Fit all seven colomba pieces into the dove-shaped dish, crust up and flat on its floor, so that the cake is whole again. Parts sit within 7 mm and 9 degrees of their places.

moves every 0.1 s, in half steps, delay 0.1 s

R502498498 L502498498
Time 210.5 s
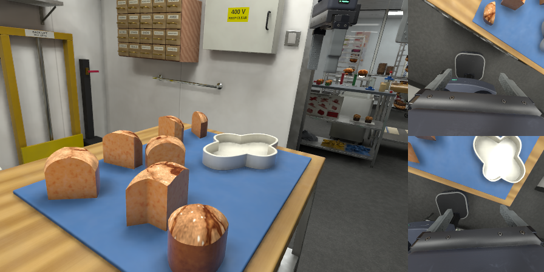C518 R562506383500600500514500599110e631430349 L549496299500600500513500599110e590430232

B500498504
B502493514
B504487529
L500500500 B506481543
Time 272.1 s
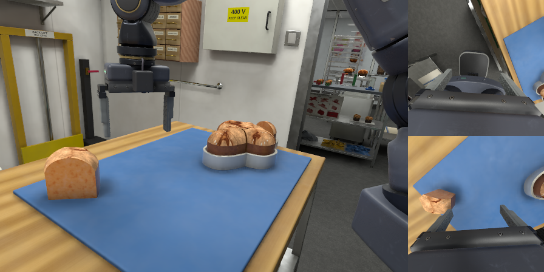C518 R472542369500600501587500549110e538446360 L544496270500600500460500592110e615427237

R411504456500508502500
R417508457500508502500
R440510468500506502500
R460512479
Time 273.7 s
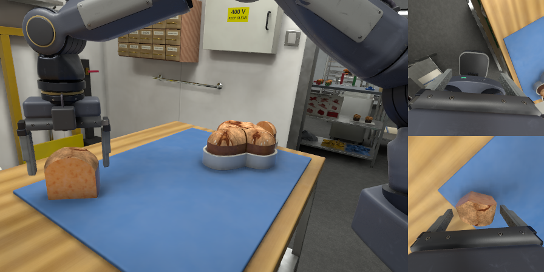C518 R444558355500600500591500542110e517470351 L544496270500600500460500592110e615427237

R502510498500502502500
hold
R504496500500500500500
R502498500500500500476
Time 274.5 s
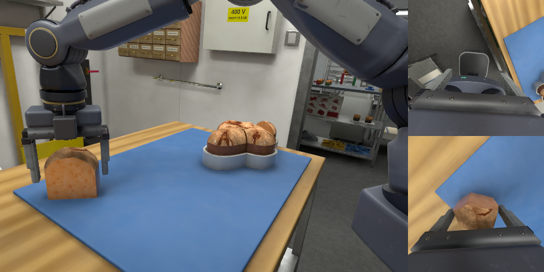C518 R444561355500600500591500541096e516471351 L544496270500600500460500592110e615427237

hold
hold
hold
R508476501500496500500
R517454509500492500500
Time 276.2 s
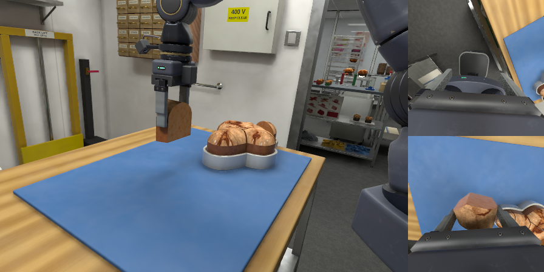C518 R489539387499600499532501595088e554439371 L544496270500600500460500592110e615427237

R590472560502454500500
R588474560502454500500
R590472560500454498500
R588474560500454498500
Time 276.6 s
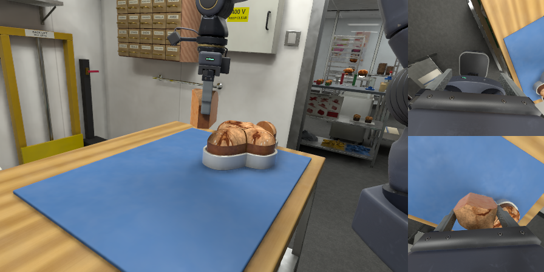C518 R507534401499600500499500600088e568433372 L544496270500600500460500592110e615427237

R588476560500456500500
R590478560500454500500
R588482558502454500500
R588490558502454500500
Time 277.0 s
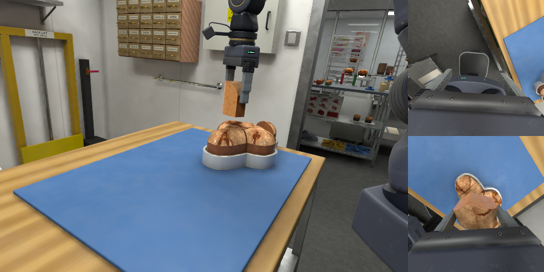C518 R526529414500600499465501594088e578430370 L544496270500600500460500592110e614428237

R586504556500456500500
R576518553500460500500
R548528533502474500500
R525532514502488500500
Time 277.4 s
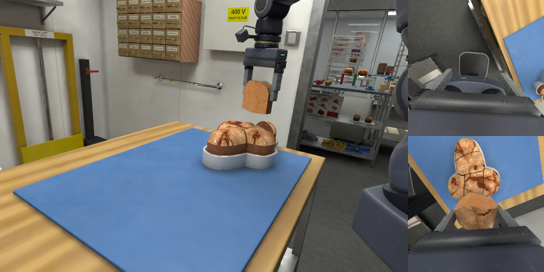C518 R544530427500600499438501578088e578430370 L544496270500600500460500592110e615427237

R510520503
R504504500500498500500
hold
R502498500
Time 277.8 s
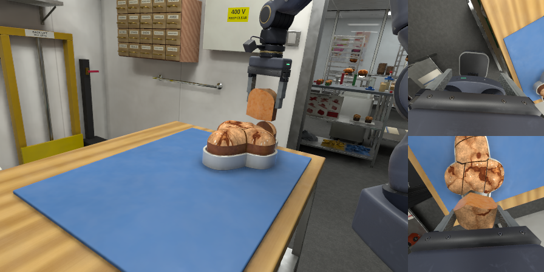C518 R547534429500600499433500574088e576431372 L544496270500600500460500592110e615427237

R502500500
R502506500
R502514500
R502522498
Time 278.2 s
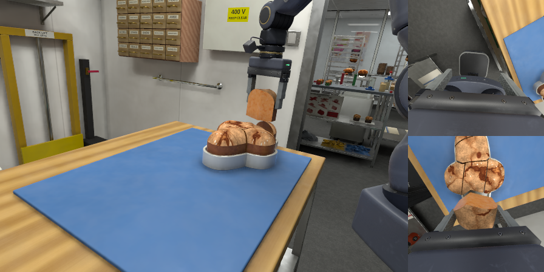C518 R547535429500600499433500574088e575432372 L544496270500600500460500592110e615427237

R502528498
R502536498500502500500
R502540498
R502542498
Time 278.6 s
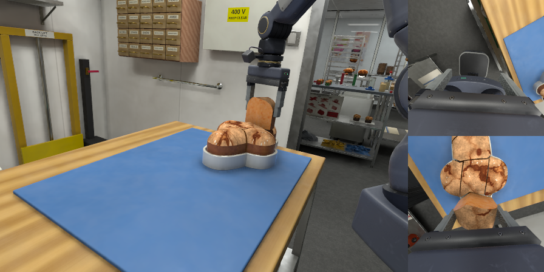C518 R547542429500600499433501575088e572433375 L544496270500600500460500592110e615427237

R502542498
R502542498
R504540500
R502532500
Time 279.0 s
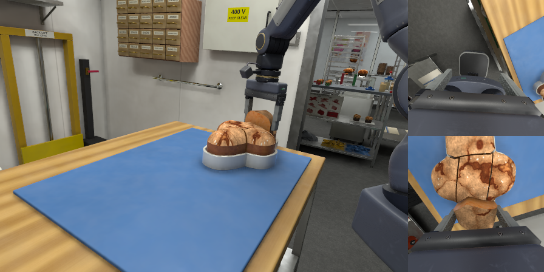C518 R547552429500600499434501575088e567437379 L544496270500600500460500592110e615427237

R502526500
R502518498
R502514498500498500517
R502508498
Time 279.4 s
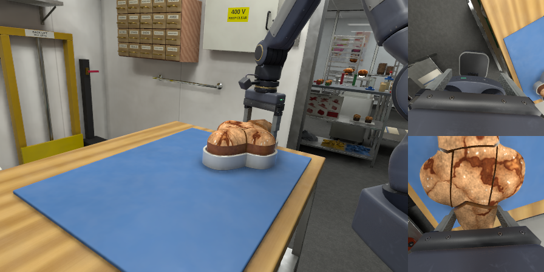C518 R547558429500600499434501575088e563440382 L544496270500600500460500592110e615427237

R502502500
hold
hold
hold
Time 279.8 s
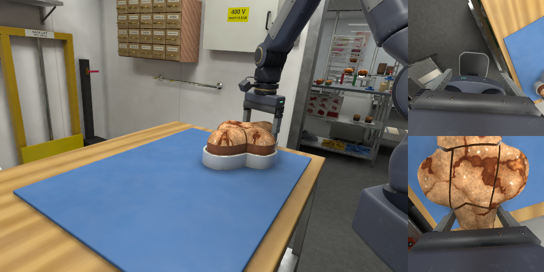C518 R547559429500600499433501574099e563440382 L544496270500600500460500592110e615427237

hold
hold
R502476498
R502450498
R502424500
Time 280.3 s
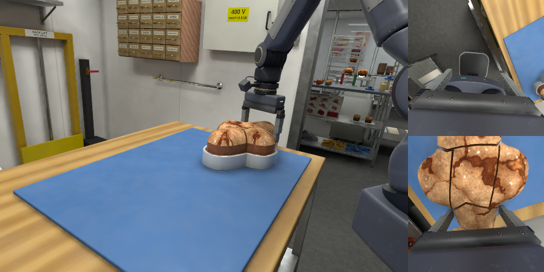C518 R547558429500600499433501574105e564439382 L544496270500600500460500592110e615428237

R504408498
R507400489
R515404477
R523420458
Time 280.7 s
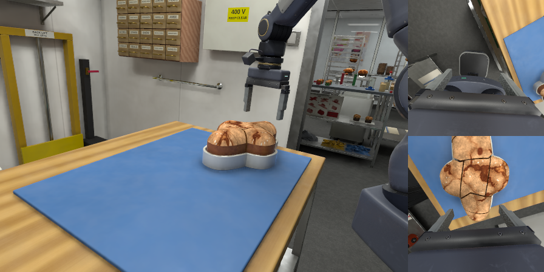C518 R547539428500600499433500574105e574432373 L544496270500600500460500592110e615427237

R528436444
R527458448
R520476463
R511492481
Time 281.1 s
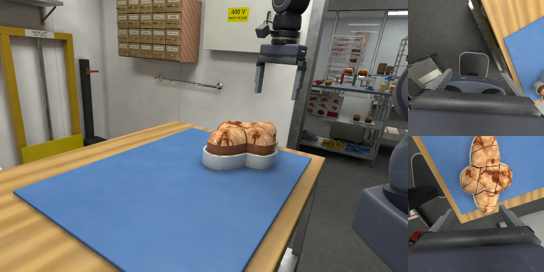C518 R552525419500600500433500574105e590427362 L544496270500600500460500592110e614427238

R503498492
hold
hold
R502498500
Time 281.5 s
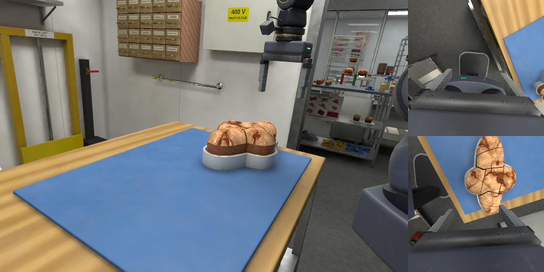C518 R554525416500600499433500574105e592427361 L544496270500600500460500592110e614427237

hold
hold
hold
hold
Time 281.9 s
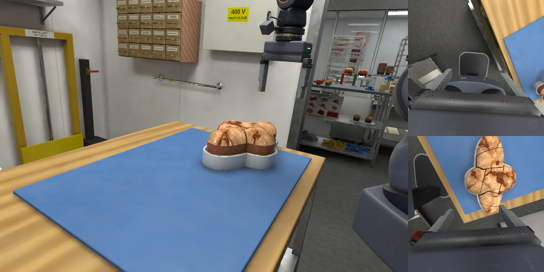C518 R554524416500600499433501574105e592427361 L544496270500600500460500592110e615427237

hold
hold
hold
hold
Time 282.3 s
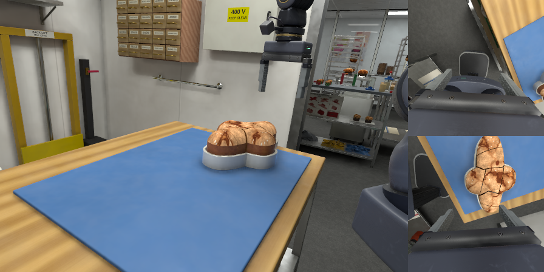C518 R554524416500600499433501574105e592427361 L544496270500600500460500592110e615427237

done
